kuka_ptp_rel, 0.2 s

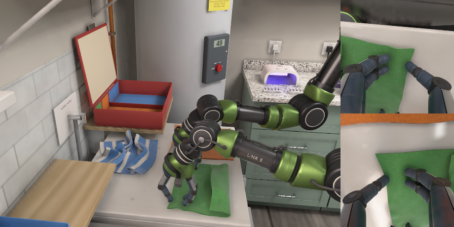R joints -17 16 86 -12 -63 -161, 614 -81 19, 0 1 -100, -100 0 0, 27, tips 0 -23 145, 12 22 146, -12 21 146. L joints -16 17 84 -11 -63 -162, 622 87 19, 0 0 -100, 100 0 0, 27, tips 0 23 145, 12 -22 146, -12 -22 146. Torso joints 671. Base. Camera 561 791 628, 11 -90 -42, -99 -13 1

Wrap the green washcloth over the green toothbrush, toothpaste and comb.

R: PTP_REL {A1 0.02, A2 0.07, A3 -0.25, A4 0.01, A5 0.14, A6 0.02}
R: GRIP(26.2)
L: PTP_REL {A1 0.01, A2 0.06, A3 -0.22, A4 0.00, A5 0.12, A6 0.02}
L: GRIP(25.6)
L: SET_thumb({thumb_x 0.0, thumb_y -1.6, thumb_z -0.7})
